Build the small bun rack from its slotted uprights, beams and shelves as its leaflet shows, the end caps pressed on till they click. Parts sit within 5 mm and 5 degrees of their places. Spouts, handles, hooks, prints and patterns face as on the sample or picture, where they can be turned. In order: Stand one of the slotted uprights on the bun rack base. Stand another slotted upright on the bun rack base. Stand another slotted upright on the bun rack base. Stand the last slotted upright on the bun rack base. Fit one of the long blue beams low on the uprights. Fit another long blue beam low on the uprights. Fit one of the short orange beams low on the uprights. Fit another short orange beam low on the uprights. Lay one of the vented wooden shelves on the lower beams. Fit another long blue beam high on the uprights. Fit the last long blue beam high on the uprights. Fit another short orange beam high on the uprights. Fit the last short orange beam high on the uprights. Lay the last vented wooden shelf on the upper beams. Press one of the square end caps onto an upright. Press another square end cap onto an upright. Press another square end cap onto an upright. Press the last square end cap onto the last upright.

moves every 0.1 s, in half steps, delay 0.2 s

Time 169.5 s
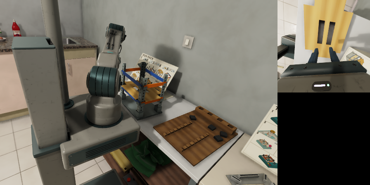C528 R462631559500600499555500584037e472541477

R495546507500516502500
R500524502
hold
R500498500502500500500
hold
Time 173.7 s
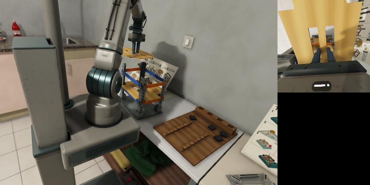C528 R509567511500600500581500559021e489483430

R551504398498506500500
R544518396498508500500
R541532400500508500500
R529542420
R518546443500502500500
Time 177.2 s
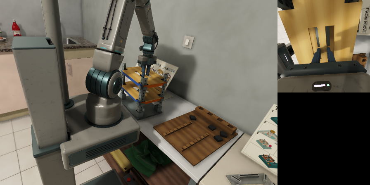C528 R524593480500600500584500554021e493478418

R500504500500500500516
hold
hold
hold
R500498498
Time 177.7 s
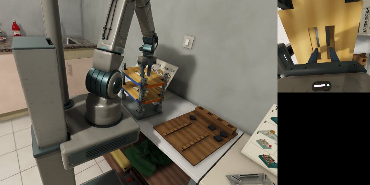C528 R524593480500600500584500554037e493478419

hold
hold
hold
R500480500500502500500
R504460501
R519448504500506500500
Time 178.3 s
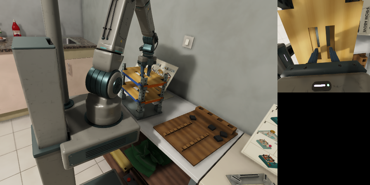C528 R524592480500600500585500553037e492477418

R541452509500508500512
R570466517500510500500
R593480520500512500500
R607496519500514500500
R610510516500514500500
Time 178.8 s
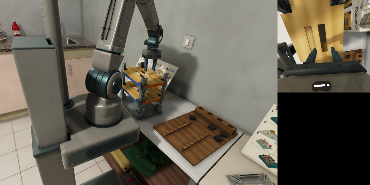C528 R534582482500600500588500548049e495478418

R607522508500514500500
R605530501500514500500
R602540487500514500500
R597548478500514500500
R589556467500514498500
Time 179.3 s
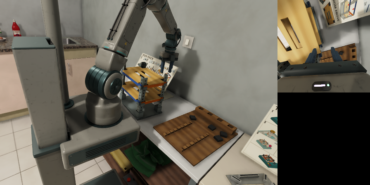C528 R564588484500600500594501535049e510487427

R581560461502514498500
R576564454502514498500
R575566450500514500500e551540509
R571570451500514500500
R569572453500514500500
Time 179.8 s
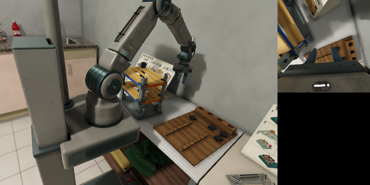C528 R584602475500600500597500524049e525497431

R567574452500514500500
R565578454500514500500
R560582458500514498500
R557582462502514498500
R548580468502512500500
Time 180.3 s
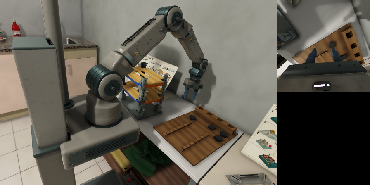C528 R603624462500600500599500511049e540511431

R538574477500510500500
R522558487500508498500
R507540496
R502520498
hold
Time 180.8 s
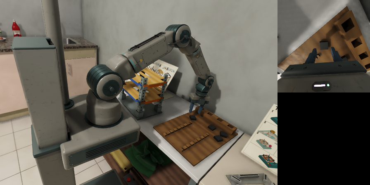C528 R611640456500600500600500503049e549524431

hold
hold
hold
R500512502
R498526502
R498532502
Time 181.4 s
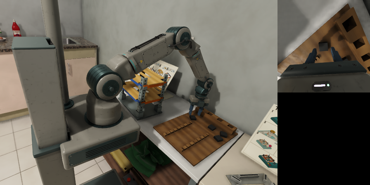C528 R611643457501600500600499503049e550525431

R498528502
R498522500
R500516500
hold
R500502500
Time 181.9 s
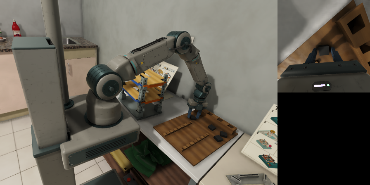C528 R611649457500600500600500502049e552529432

R500500500500502502460
R500500500500502502460
R500500500500500500460
R498500500500498500490
R498500500500500500490
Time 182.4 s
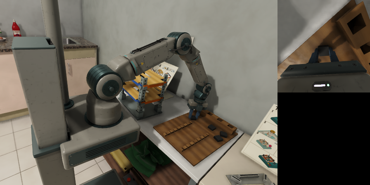C528 R611649457500600500600500502034e552529432

R500500500500500500490
hold
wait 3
R500482500e491488506
R500464500
R496442499500498500500
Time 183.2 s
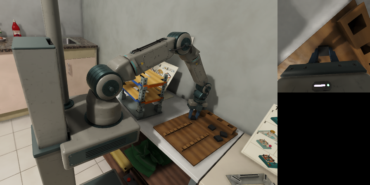C528 R611647457500600500600500502034e551529433

R487428499500496502500
R471412500503492503500
R455402502503488503500
R445400502503486503500
R440404506503486505500
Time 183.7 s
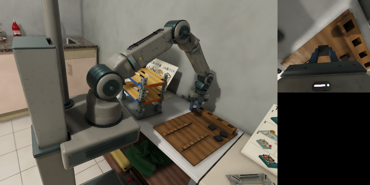C528 R606629457499600502600501508034e544513429

R434408507503486505500
R432410507503486505500
R428412508501486506500
R426416509501486506500
R422420510503486505500
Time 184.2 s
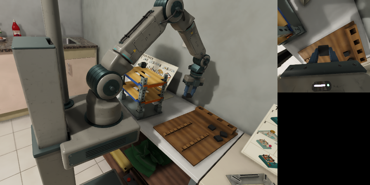C528 R589604459495600504598504520034e529494421

R420420508503486505500
R416422509501486506500
R414428509501486506500
R411432506501486506500
R408436502501486506500
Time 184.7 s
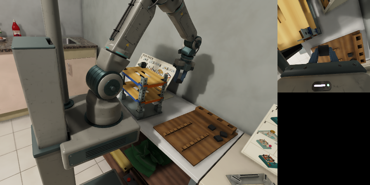C528 R568584461490599505594508533034e512481412

R403440499501486506500
R401448496501486506500
R396458487501486506500
R396470477502486508500
R399488463502486508500
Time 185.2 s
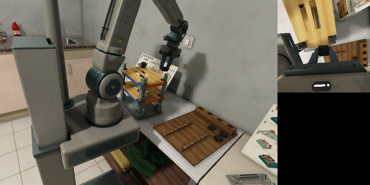C528 R542569460485599505589511544034e494473401

R408508455501486506500
R431526456501490504500
R458536467501494504500
R481536482
R494530493
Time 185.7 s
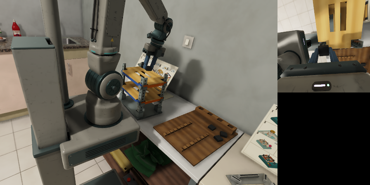C528 R521573450480598505583514554034e482470390

R500516498
R500506498
hold
R500500500
hold
hold
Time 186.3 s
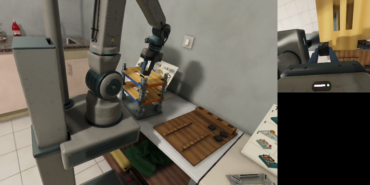C528 R521576449480598505583515553034e483470391

hold
R502506502
R505514503
R503518503
R500516500
R500512498
R500508500
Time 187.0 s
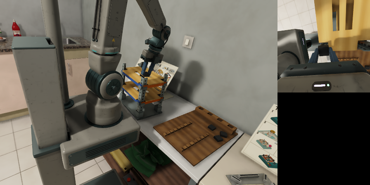C528 R521579450480598505583515553034e485471393

R497504503
R490502502
R492502500502500498500
R496504501500500492500
R498506502496500484500
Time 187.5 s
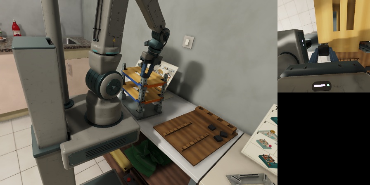C528 R520581450480598505583514553034e485471393

R498506502495500477500
R502508500495500477500
R504508499496500481500
R504504499497500488500
hold
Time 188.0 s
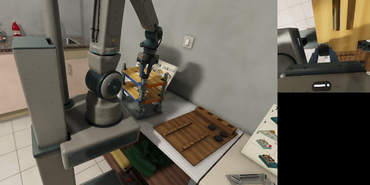C528 R520582450496600502585503553034e482470391

hold
R500500500
R500502500
R500510500
R500518500
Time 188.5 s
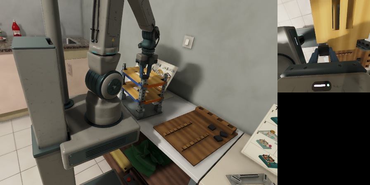C528 R521583450499600501585500553034e481470391

R500524500
R498530500
R498532500
hold
R500520500
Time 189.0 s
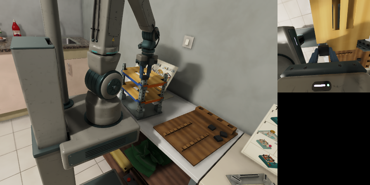C528 R521583450500600501585500553034e482470392

R500510498
R500502498
R500496498
hold
hold
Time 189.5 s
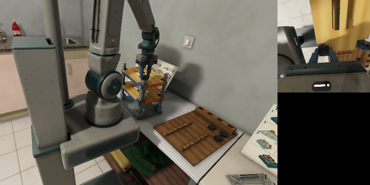C528 R521583450500600501585500553034e481471391

hold
R498500500
R498504500498500500515
hold
hold
hold
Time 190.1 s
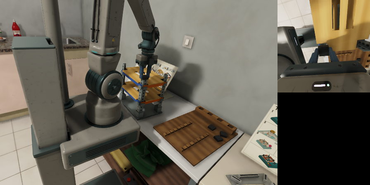C528 R520583450500600501585500553049e482470391

hold
hold
R502480500
R505460503
R514446515
R529448530
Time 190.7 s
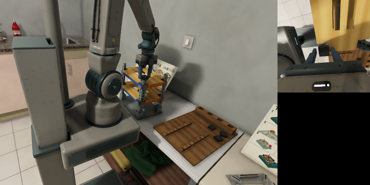C528 R521580450499600500585500553049e480470390

R556460549500498500500
R578476556
R596496550
R605514538
R607530519
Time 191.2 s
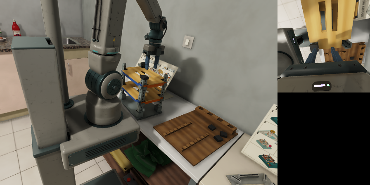C528 R536571462499600500584500554049e489472398

R608538504500498498500e563526551
R605546490
R599550486
R599554475
R598554469502498500500
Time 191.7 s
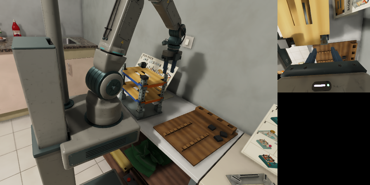C528 R563581463500600500584500555049e506479411

R592556465
R590558463
R590558461
R589558459
R589560457500498498500
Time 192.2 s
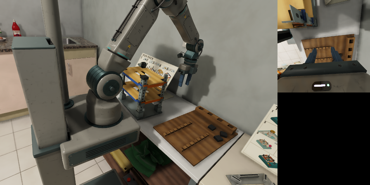C528 R586595455500600501583500555049e525489415

R587562458
R587562460
R586564462500500500500
R586566462
R587568466
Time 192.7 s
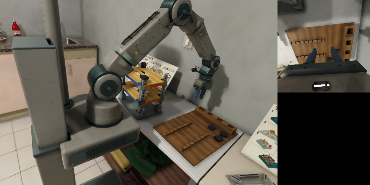C528 R611613443500600500583500556049e544503414

R584572471500498498500
R577576476
R564578485
R550576493
R528562498
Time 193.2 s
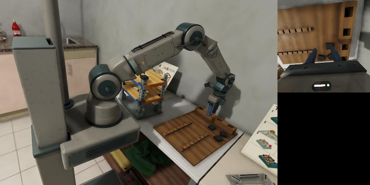C528 R631632436500600500582500557049e560526412

R511544502
R502522502
hold
hold
hold
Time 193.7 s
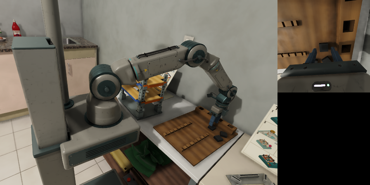C528 R635642436500600500582500557049e564535413

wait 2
R500512498e502510510
R502526498e504520509
R502532500
R502526500500502500500
R500520498
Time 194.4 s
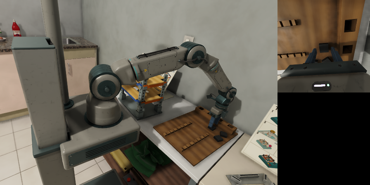C528 R635645436500600500582500557049e564538414

R498516500
hold
R500504500
hold
R500500500500500500460
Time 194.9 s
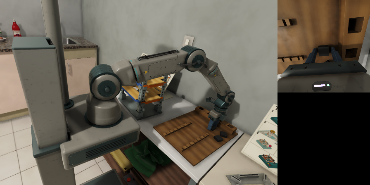C528 R635649436500600500583500556049e565541414

R500500500500500500460
R500500500500500500460
R500500500500500500490
R500500500500500500490
R500500500500500500490
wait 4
R500482500
R498460500
